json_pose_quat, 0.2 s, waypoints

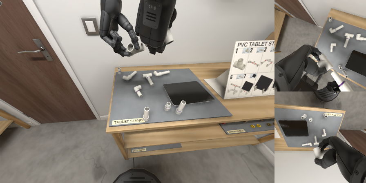R 482 -82 334, 85 -40 -34, -22 31 -92, 35, tips 15 21 124, 23 72 125, 7 71 125, -10 43 56, -22 42 51. L 497 23 286, -22 -59 -78, -35 -70 63, 29, tips 16 -20 125, 24 -68 125, 6 -62 123, -10 -42 57, -22 -41 51. Base. Head 0 35. Camera 169 0 409, 71 0 -71, 0 -100 0
{"right": {"position": [0.482, -0.082, 0.334], "rotation": [0.351, -0.372, 0.730, -0.454], "gripper": 0.035, "thumb": [0.015, 0.021, 0.124], "index": [0.023, 0.072, 0.125], "middle": [0.007, 0.071, 0.125], "ring": [-0.010, 0.043, 0.056], "little": [-0.022, 0.042, 0.051]}, "left": {"position": [0.497, 0.023, 0.286], "rotation": [0.329, 0.921, -0.204, -0.046], "gripper": 0.029, "thumb": [0.016, -0.020, 0.125], "index": [0.024, -0.068, 0.125], "middle": [0.006, -0.062, 0.123], "ring": [-0.010, -0.042, 0.057], "little": [-0.022, -0.041, 0.051]}, "base": [0.000, 0.000, 0.000], "head": [0.000, 0.610]}

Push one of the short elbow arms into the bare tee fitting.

{"right": {"position": [0.475, -0.078, 0.326], "rotation": [0.328, -0.321, 0.773, -0.437], "gripper": 0.021, "thumb": [0.019, 0.055, 0.112], "index": [0.023, 0.055, 0.120], "middle": [0.005, 0.055, 0.119], "ring": [-0.011, 0.043, 0.056], "little": [-0.021, 0.041, 0.051]}, "left": {"position": [0.497, 0.024, 0.286], "rotation": [0.328, 0.920, -0.210, -0.045], "gripper": 0.014, "thumb": [0.018, -0.028, 0.124], "index": [0.023, -0.061, 0.124], "middle": [0.006, -0.064, 0.125], "ring": [-0.011, -0.043, 0.057], "little": [-0.021, -0.041, 0.052]}, "head": [-0.002, 0.611]}
